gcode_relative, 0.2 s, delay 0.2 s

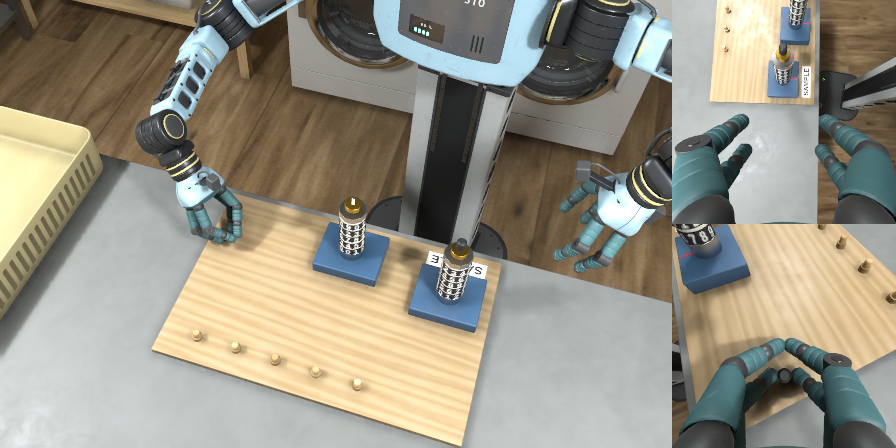R 519 -247 43, 18 63 -75, 96 -27 0, 0, tips 19 -6 131, 19 8 132, -19 16 131, -19 -15 131. L 428 316 274, 7 -40 -91, -99 -17 0, 72, tips 19 44 131, 19 -44 131, -19 -44 131, -19 44 131. Camera 1116 266 1111, -53 -26 -81, -44 90 0

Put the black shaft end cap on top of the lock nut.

T1 G91 G1 X-8.4 Y24.7 Z31.8
T1 M100 (middle) 0.0 1.4 0.9
T1 M100 (ring) 0.0 -1.3 0.5
T2 G91 G1 X0.0 Y0.0 Z0.0 A0.0 B0.0 C0.0 S72.3
